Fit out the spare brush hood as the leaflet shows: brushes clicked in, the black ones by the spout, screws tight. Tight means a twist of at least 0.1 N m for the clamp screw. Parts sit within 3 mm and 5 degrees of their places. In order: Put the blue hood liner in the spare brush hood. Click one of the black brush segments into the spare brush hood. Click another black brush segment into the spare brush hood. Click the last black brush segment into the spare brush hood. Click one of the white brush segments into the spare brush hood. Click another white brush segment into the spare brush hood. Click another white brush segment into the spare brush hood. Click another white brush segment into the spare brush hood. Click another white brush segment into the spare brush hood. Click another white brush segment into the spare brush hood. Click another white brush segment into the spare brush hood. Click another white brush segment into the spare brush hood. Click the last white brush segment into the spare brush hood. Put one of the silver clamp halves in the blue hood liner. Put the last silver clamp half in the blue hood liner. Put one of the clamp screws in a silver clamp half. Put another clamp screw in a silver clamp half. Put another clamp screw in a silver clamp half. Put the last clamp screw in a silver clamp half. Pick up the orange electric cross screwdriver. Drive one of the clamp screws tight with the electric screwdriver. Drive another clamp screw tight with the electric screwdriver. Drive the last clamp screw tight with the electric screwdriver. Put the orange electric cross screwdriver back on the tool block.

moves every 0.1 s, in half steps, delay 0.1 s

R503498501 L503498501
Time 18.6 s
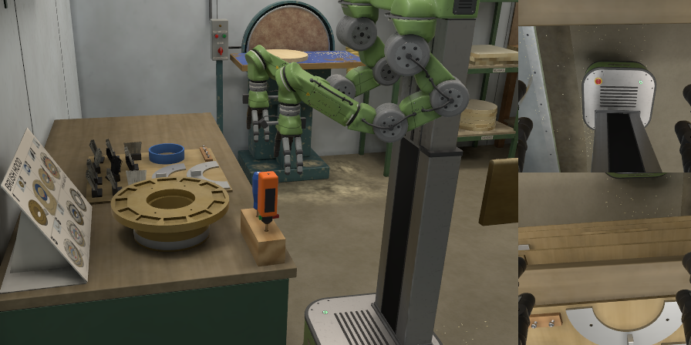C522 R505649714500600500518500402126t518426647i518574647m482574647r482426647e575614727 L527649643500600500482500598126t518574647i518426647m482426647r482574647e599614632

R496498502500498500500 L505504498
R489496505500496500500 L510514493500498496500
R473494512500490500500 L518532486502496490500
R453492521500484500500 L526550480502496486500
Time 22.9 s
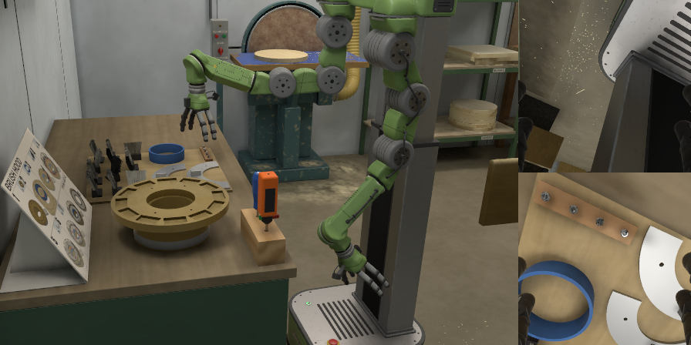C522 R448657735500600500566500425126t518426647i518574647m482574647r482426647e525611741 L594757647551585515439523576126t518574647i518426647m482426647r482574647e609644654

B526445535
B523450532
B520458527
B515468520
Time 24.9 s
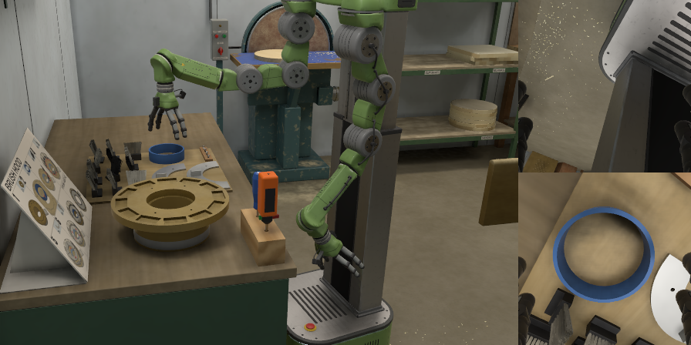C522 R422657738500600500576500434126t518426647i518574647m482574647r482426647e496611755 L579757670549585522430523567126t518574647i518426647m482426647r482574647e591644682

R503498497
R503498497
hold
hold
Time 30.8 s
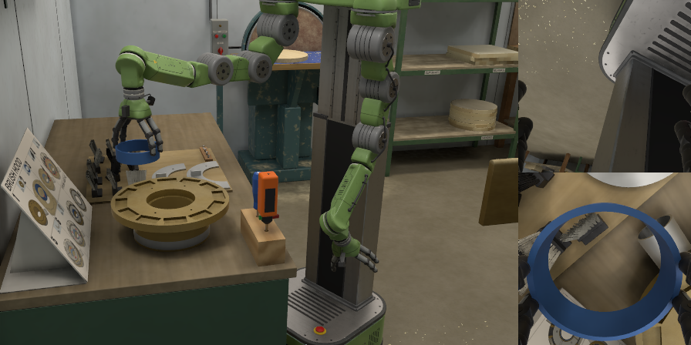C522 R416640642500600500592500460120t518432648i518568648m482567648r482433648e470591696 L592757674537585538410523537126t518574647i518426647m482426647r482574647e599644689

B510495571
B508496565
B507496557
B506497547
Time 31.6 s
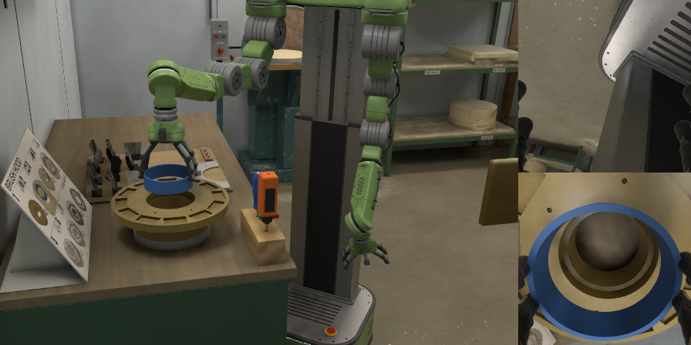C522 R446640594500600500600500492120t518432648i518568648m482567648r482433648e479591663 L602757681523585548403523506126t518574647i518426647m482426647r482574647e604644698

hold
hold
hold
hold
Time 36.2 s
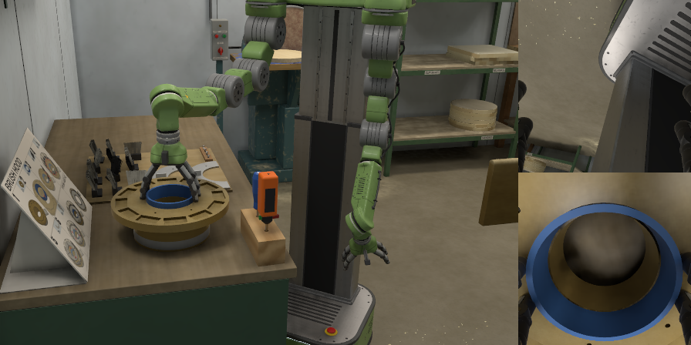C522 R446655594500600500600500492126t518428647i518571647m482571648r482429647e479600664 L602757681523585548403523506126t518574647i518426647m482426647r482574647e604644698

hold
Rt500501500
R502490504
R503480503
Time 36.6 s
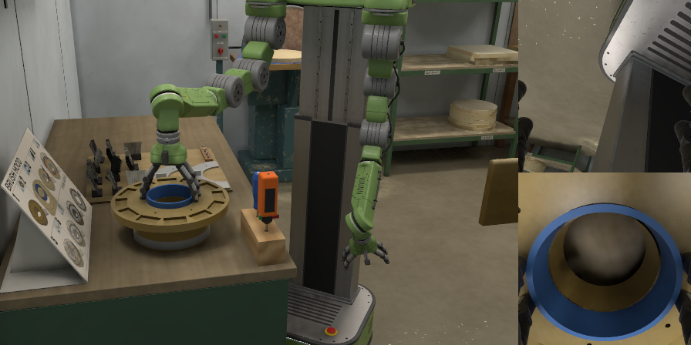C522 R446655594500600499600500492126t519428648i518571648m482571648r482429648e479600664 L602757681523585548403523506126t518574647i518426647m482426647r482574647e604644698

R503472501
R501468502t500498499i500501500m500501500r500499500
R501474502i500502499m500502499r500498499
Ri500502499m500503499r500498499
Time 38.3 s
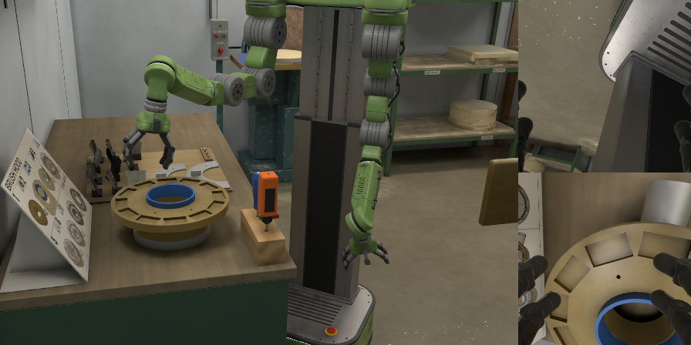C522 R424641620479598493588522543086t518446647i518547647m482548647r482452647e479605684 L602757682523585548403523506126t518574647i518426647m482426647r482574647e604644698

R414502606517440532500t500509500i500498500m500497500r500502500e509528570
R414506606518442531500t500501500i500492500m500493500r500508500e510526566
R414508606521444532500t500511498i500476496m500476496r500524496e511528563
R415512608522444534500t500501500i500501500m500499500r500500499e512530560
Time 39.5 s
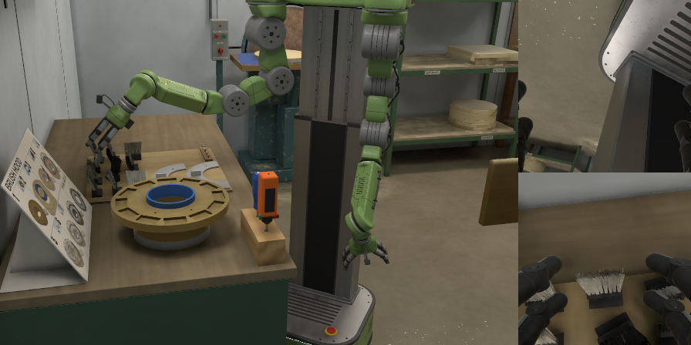C522 R371650682434573483480505598070t518457647i518543647m482543647r482457646e483623718 L602757682523585548403523506126t518574647i518426647m482426647r482574647e604644698

R494506511
R500502504502500504500
hold
hold
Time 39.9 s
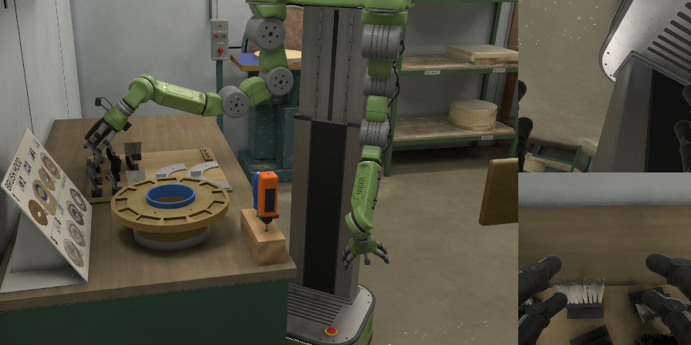C522 R368653686432571483476500597070t518457647i518543646m482543647r482457646e483624719 L602757682523585548403523506126t518574647i518426647m482426647r482574647e604644698

hold
hold
R502498499
hold
R502498499
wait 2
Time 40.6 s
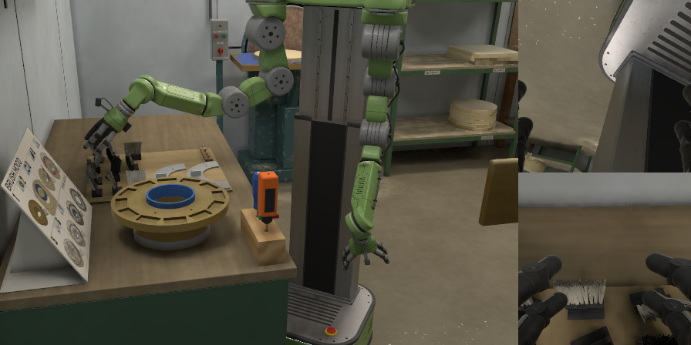C522 R368653685431571483476500597070t518457647i518543646m482543647r482457646e484624719 L602757682523585548403523506126t518574647i518426647m482426647r482574647e604644698

hold
B498504500
B493515500
B486529501
B481541501
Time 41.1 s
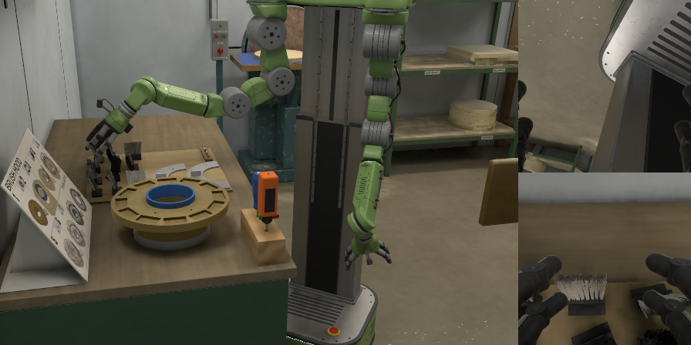C522 R371654685432571483476500597070t518457647i518543646m482543647r482457646e486624719 L606756681524585548403524506126t518574647i518426647m482426647r482574647e606644698

B478547501
B479545501
B483536501
R489508500499500498500 B490521501
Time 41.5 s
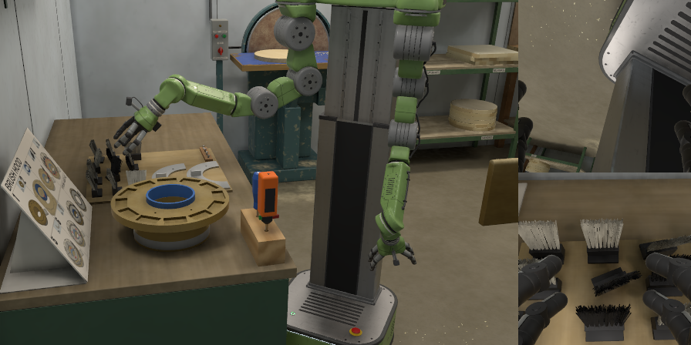C522 R396651684431570483475499597070t518457647i518543646m482543647r482457646e507624719 L628757682522585548403522506126t518574647i518426647m482426647r482574647e626644698

hold
hold
hold
hold
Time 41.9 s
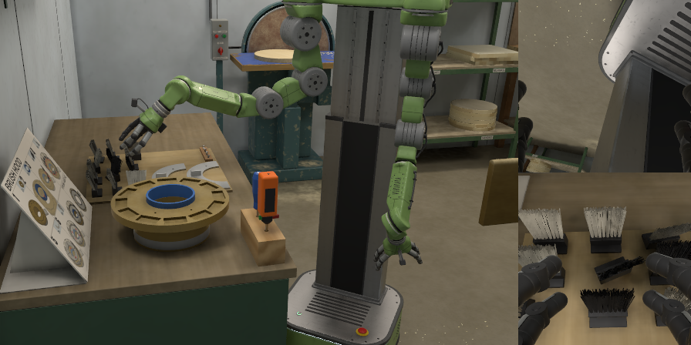C522 R397653684432571483475500597070t518457647i518543646m482543647r482457646e512624719 L631756682523585548403523506126t518574647i518426647m482426647r482574647e633644698

hold
hold
hold
hold
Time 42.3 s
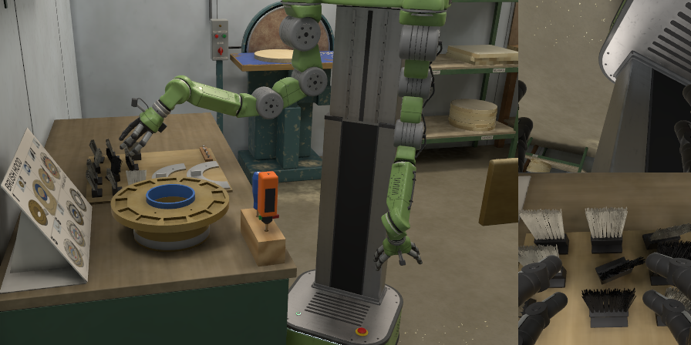C522 R398652684431570483475500597070t518457647i518543646m482543647r482457646e512624719 L631757682523585548403523506126t518574647i518426647m482426647r482574647e632644698

hold
hold
R501500502
R503502501
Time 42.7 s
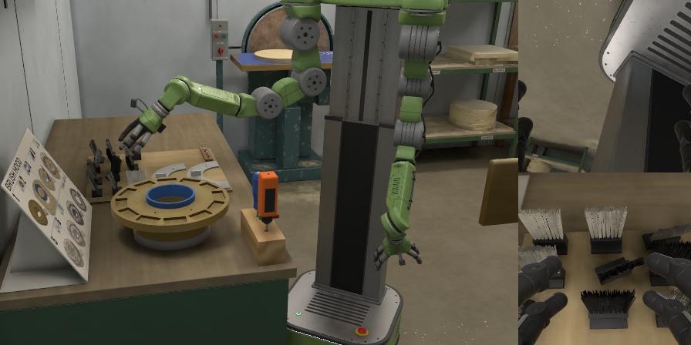C522 R397653684432571483475500597070t518457647i518543647m482543647r482457646e512624719 L631757682523585548403523506126t518574647i518426647m482426647r482574647e632644698

R502504504
R500506504
R499506503
R500506500
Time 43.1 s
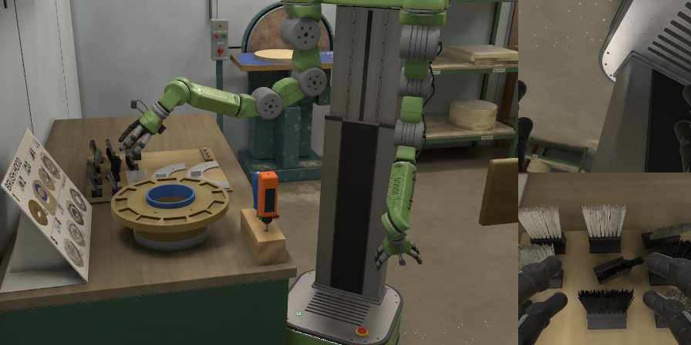C522 R397654684431571483475500597070t518457647i518543646m482543647r482457646e512624719 L631757682523585548403523506126t518574647i518426647m482426647r482574647e632644698

hold
R503500501
hold
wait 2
R499516503
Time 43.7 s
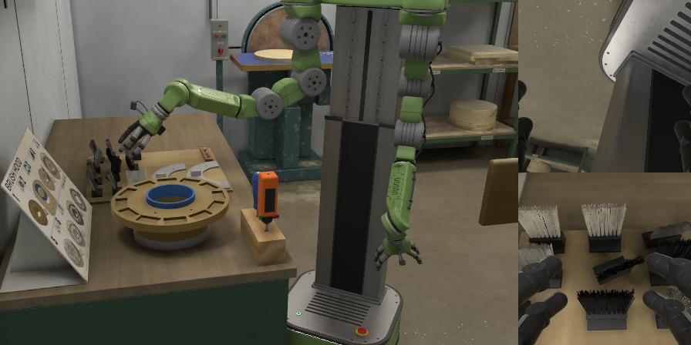C522 R397655684431571483475500597070t518457647i518543646m482543647r482457646e512625719 L631757682523585548403523506126t518574647i518426647m482426647r482574647e632644698

R496534502
R496538500
R496530500
R498516501
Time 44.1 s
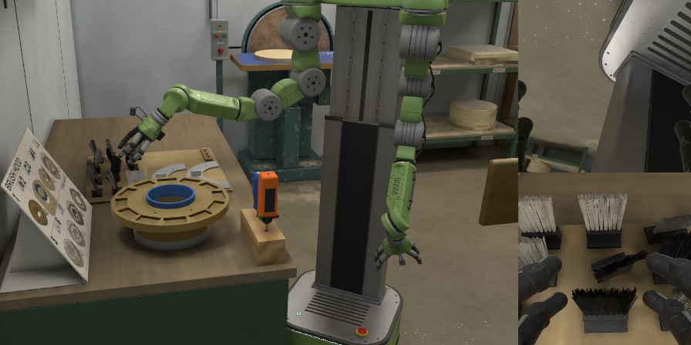C522 R396661685432571483475500597070t518457647i518543646m482543647r482457646e512626719 L631757682523585548403523506126t518574647i518426647m482426647r482574647e632644698

hold
hold
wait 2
Rt500506500i500494500m500494500r500506500
Rt500511500i500489500m500489500r500511500
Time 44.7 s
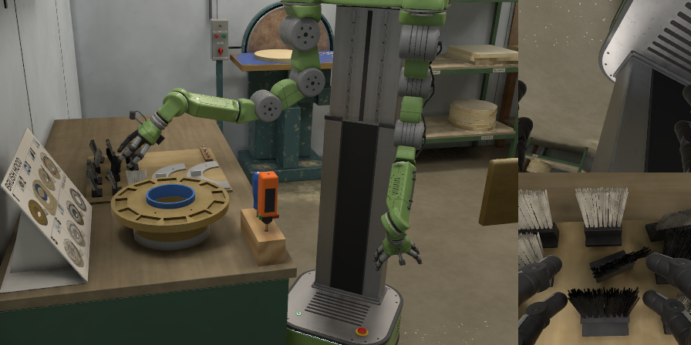C522 R395663685431571483475500597070t518457647i518543646m482543647r482457646e511627719 L631757682523585548403523506126t518574647i518426647m482426647r482574647e632644698

Rt500512500i500488500m500488500r500512500
Rt500503500i500495500m500495500r500505500
Rt500506499i500489498m500487498r500514498
Rt500512496i500480494m500476494r500525494
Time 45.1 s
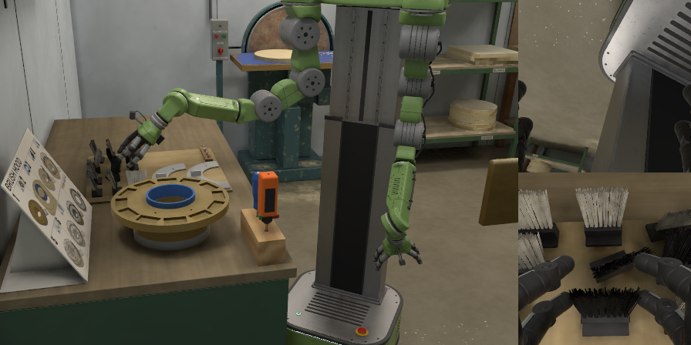C522 R395663684431571483475500597049t518468647i518532647m482536647r482463647e511627719 L631757682523585548403523506126t518574647i518426647m482426647r482574647e632644698

Rt500518495i500474492m500469491r500531491
Rt500513496i500482494m500470491
Rt500492503i500514505m500494500r500506500
Rm500493500r500507500
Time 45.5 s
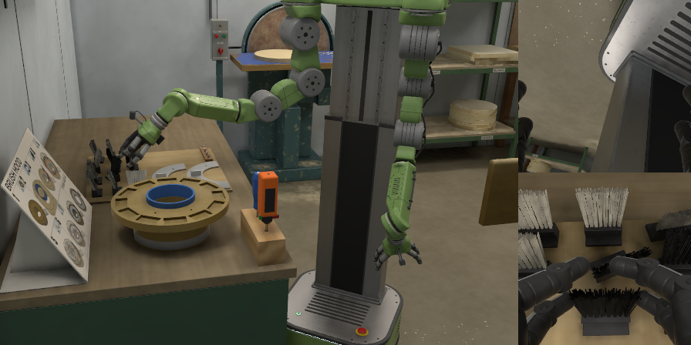C522 R395663685431571483475500597011t518483642i518510640m482535646r482465646e512627719 L631757682523585548403523506126t518574647i518426647m482426647r482574647e632644698

Ri500519506m500492500r500508500
Rm500490499r500510499
R503494501m500489499r500511499
R504488500499502498500m500488499r500512499
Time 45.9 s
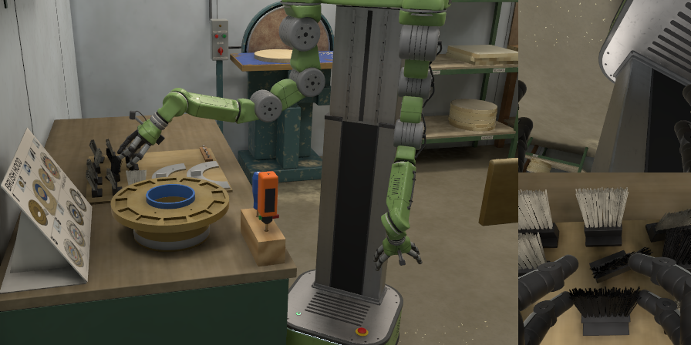C522 R395663685431571483475500597042t518471647i518529647m482536647r482464647e511627719 L631757682523585548403523506126t518574647i518426647m482426647r482574647e632644698

R506474499500508496500m500486498r500513498
R512460501499516494500m500485498r500514498
R518450501500526489500m500484497r500515497
R527442501500538485500m500483497r500517497
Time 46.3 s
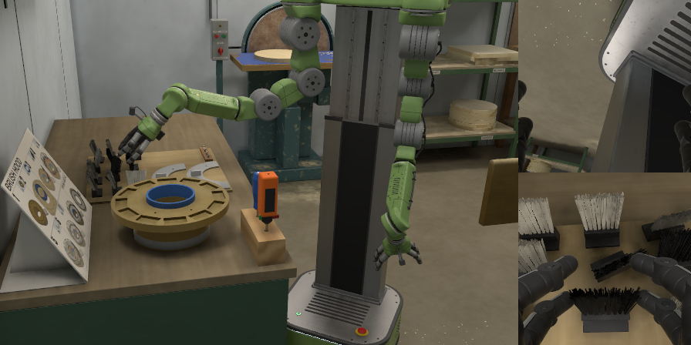C522 R396658685432572486481501598043t518470647i518530647m482536648r482464648e511625718 L631757682523585548403523506126t518574647i518426647m482426647r482574647e632644698

R531438501501550482500m500482497r500518497
R536442502502560484500m500481496r500519496
R538446501503564488500m500480496r500520496
R539450500505566491500r500521496
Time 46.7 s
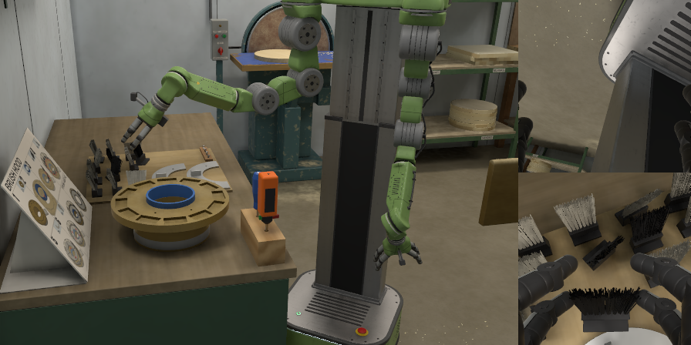C522 R403647686440580508515501599043t518470647i518530647m482536648r482464647e507618713 L631757682523585548403523506126t518574647i518426647m482426647r482574647e632644698

R539452500507566497500m500479495r500522495
R538456503512566501500m500478495
R538456503514566507500m500477494r500523494
R538458503515564513500m500476494r500524494
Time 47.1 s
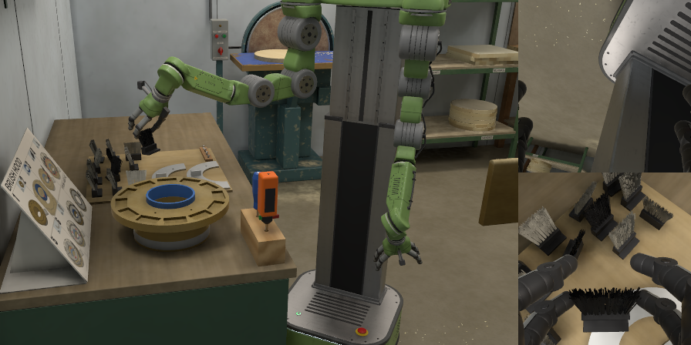C522 R411637687453580538559497581043t518470647i518530647m482535647r482465647e503609704 L631757681523585548403523506126t518574647i518426647m482426647r482574647e632644698

R538462503516562517500m500475493r500525493
R538468503520558520500m500474493r500526493
R536472502521552521500m500473493r500527493
R529480502518542520500m500472492r500528492
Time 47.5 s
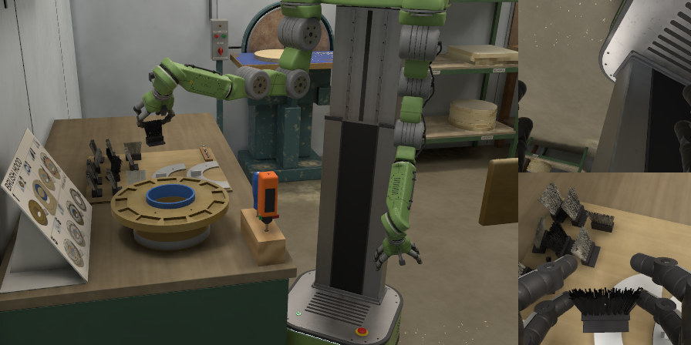C522 R419629688467569564588499547043t518470647i518530647m482535647r482465647e499600695 L631757682523585548403523506126t518574647i518426647m482426647r482574647e632644698

R521486504514530516500m500471492r500529492e488482479
R515492504509518511500m500471491e492494486
R510496502505510506500m500470491r500530491e494498492
Rm500469491r500531491e496498495
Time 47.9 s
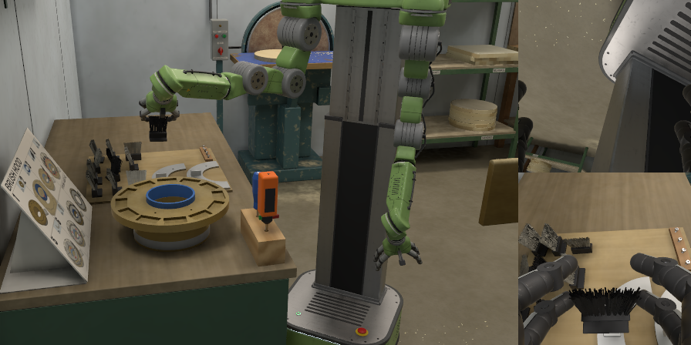C522 R424626688475558578596506526043t518470647i518530647m482535647r482465647e497596691 L631757681523585548403523506126t518574647i518426647m482426647r482574647e632644698

Rm500468490r500532490
Rr500533490
Rm500467489r500534489
Rm500466489
Rm500465488r500535488
R503498503r500536488
Rm500464487r500537487
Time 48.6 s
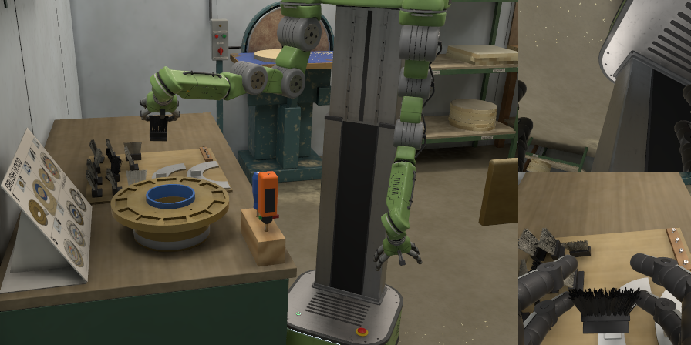C522 R424626688476557579597507524043t518470647i518530647m482535647r482465647e497596690 L631757682523585548403523506126t518574647i518426647m482426647r482574647e632644698

R503498503m500463487r500538487
Rm500462486r500538486
Rr500539486
Rm500461486 B500501500
Rr500540485 B505505500
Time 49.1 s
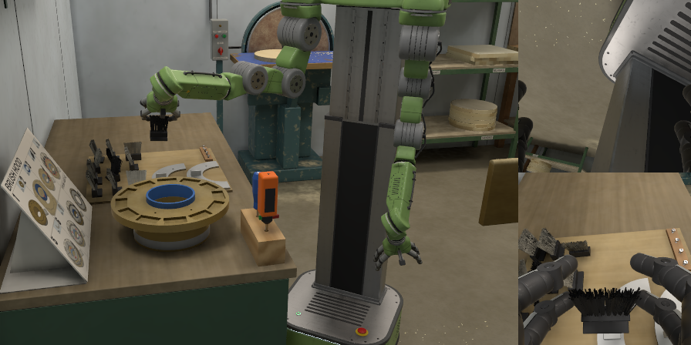C522 R424626688476557579597507524043t518470647i518530647m482535647r482465647e497596690 L631757681523585548403523506126t518574647i518426647m482426647r482574647e632644698

Rm500460485r500541485 B515512500
Rm500459485 B526520500
Rr500542485 B535528500
B542534500
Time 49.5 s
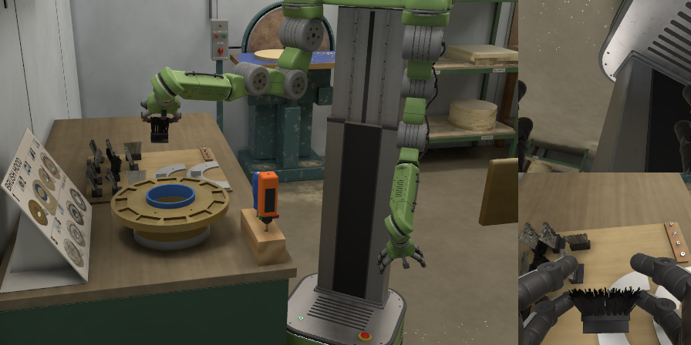C522 R427626681476558578597507524043t518470647i518530647m482535647r482465647e499596683 L633756673523585547403523505126t518574647i518426647m482426647r482574647e634644691

B547538499
B550540499
B549540499
B546537500
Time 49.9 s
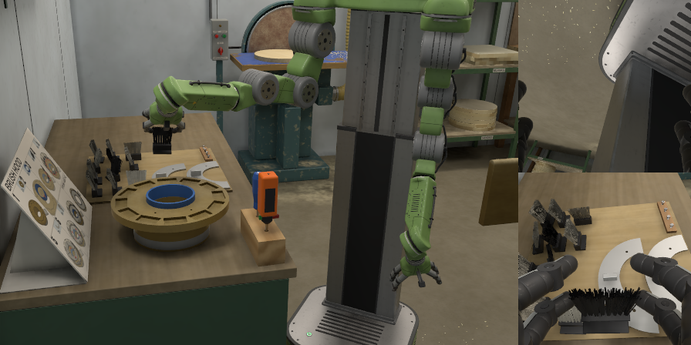C522 R433626654476557579597507524043t518470647i518530647m482535647r482465647e505596659 L639757646523585548403523506126t518574647i518426647m482426647r482574647e640644666

B541533500
B534528500
B525520500
B515512500
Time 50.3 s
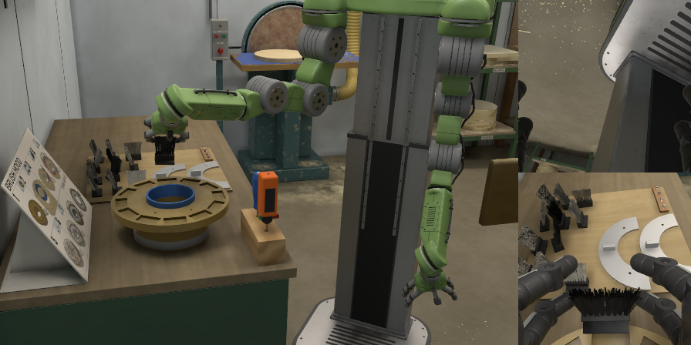C522 R438626633476557579597507524043t518470647i518530647m482535647r482465647e510596637 L644757626523585548403523506126t518574647i518426647m482426647r482574647e645644645

hold
hold
hold
hold
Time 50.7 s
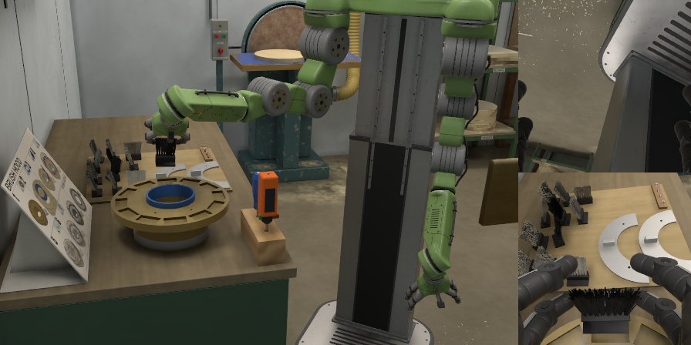C522 R439626631476557579597507524043t518470647i518530647m482535647r482465647e511596633 L645757623523585548403523506126t518574647i518426647m482426647r482574647e646644640

hold
hold
hold
hold
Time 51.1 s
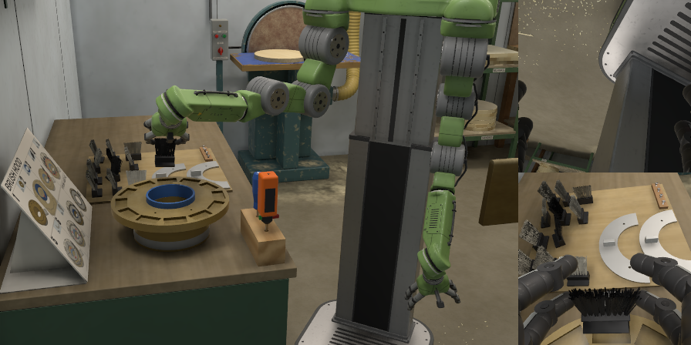C522 R438626630476557579597507524043t518470647i518530647m482535647r482465647e511596632 L645757623523585548403523506126t518574647i518426647m482426647r482574647e646644640

hold
hold
hold
hold
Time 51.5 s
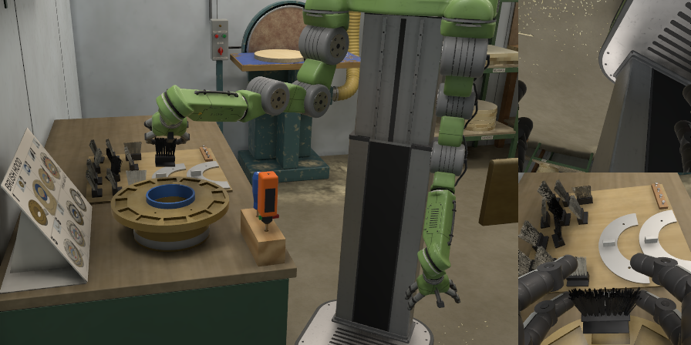C522 R438626631476557579597507524043t518470647i518530647m482535647r482465647e511596632 L645757623523585548403523506126t518574647i518426647m482426647r482574647e646644640

R504498498
hold
hold
hold
R503496501500502500500
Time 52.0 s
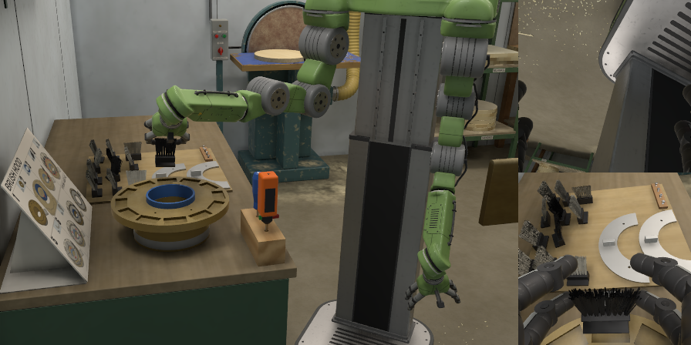C522 R438626630476557579597507524043t518470647i518530647m482535647r482465647e511596632 L645757623523585548403523506126t518574647i518426647m482426647r482574647e646644640

hold
hold
hold
hold
